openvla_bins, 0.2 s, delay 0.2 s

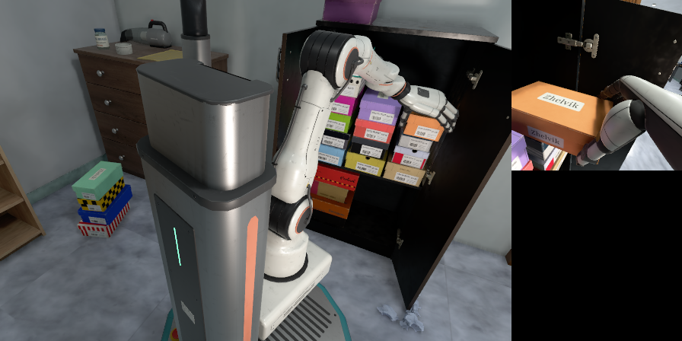R 626 -180 1049, 39 54 75, 88 2 -47, 125, tips 20 -6 178, 30 146 178, 5 135 180, -18 135 173, -39 138 150. Base. Camera 1227, 4 -83 -55

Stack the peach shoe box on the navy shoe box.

133 122 141 128 128 128 207 128 128 128 128 128 128 128 128 128 128 128 128 128 128 128 128 128 128
